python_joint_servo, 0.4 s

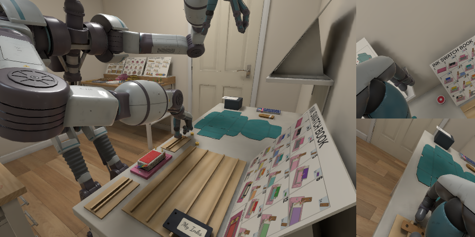R joints 93 20 -100 108 62 -44 10, 499 212 18, -1 0 -100, 9 100 0, 11, tips 24 34 134, 26 77 135, 8 54 93. L joints 102 53 -46 118 68 -105 51, 660 240 496, 0 0 -100, -100 0 0, 119, tips 22 14 152, 30 -130 154, 6 -130 154. Torso joints 483. Base. Camera 906 -455 412, -51 78 -36, 84 54 -2
right.servo_j([1.617, 0.344, -1.743, 1.881, 1.074, -0.763, 0.166])
right.gripper.move(0.011)
right.move_thumb(0.024, 0.034, 0.134)
right.move_index(0.026, 0.077, 0.135)
right.move_middle(0.008, 0.054, 0.093)
left.servo_j([1.788, 0.917, -0.797, 2.052, 1.183, -1.833, 0.896])
left.gripper.move(0.119)
left.move_thumb(0.022, 0.014, 0.152)
left.move_index(0.030, -0.130, 0.154)
left.move_middle(0.006, -0.130, 0.154)
torso.move(0.483)
base.move(0.000, 0.000, 0.000)

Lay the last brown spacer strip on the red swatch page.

right.servo_j([1.610, 0.343, -1.746, 1.875, 1.069, -0.758, 0.163])
right.gripper.move(0.002)
right.move_thumb(0.024, 0.040, 0.134)
right.move_index(0.027, 0.069, 0.136)
right.move_middle(0.008, 0.054, 0.092)
